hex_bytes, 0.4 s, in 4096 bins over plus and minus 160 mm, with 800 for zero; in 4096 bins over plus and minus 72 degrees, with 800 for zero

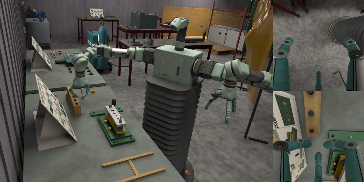R -310 625 1228, 0 100 0, 100 0 -6, 34, tips 0 -29 133, 20 12 133, -20 11 133. L 477 525 961, 0 100 0, -82 0 58, 142, tips 0 82 147, 71 -41 147, -71 -41 147. Base. Camera 753, 3 41 91, 100 -7 0

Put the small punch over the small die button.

85A6F29188007FE81AD038008498038008008008008008008018057FE800800800000800800800800800800800800800800800800
